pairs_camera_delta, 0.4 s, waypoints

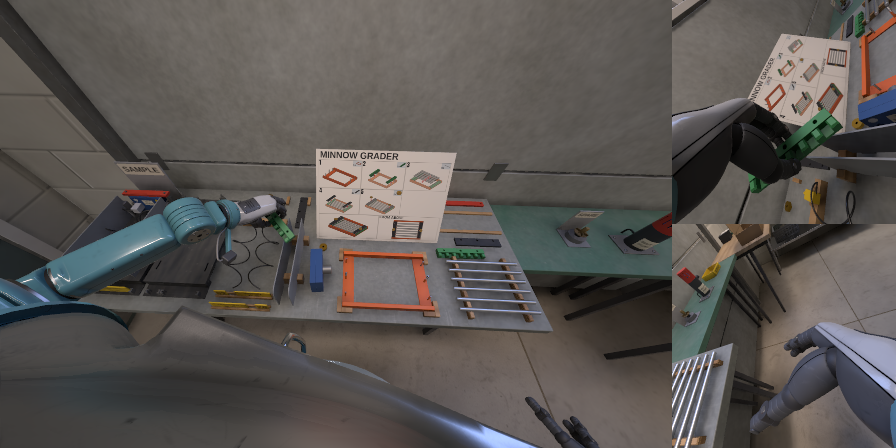R 437 382 448, 6 -39 92, 86 49 15, 96, tips 15 -12 123, 21 106 124, 4 106 125. L -171 -14 616, 6 24 97, -76 64 -11, 25, tips 14 -27 124, 23 -67 125, 6 -67 125. Base. Head 19 52. Camera 1511, 0 -61 -79

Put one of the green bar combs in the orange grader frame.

R: position x=+1 y=+1 z=+0 rotation rx=+0.1 ry=-0.1 rz=+0.0 | L: position x=+1 y=+0 z=-1 rotation rx=-0.1 ry=-0.1 rz=-0.1 grip=-14 thumb thumb_x=+1 thumb_y=-17 thumb_z=-5 index index_x=-1 index_y=+7 index_z=-2 middle middle_x=+0 middle_y=+8 middle_z=-3 | base forward=+3 left=-99 turn_left=+0.2 | head pan=-0.1 tilt=+0.0
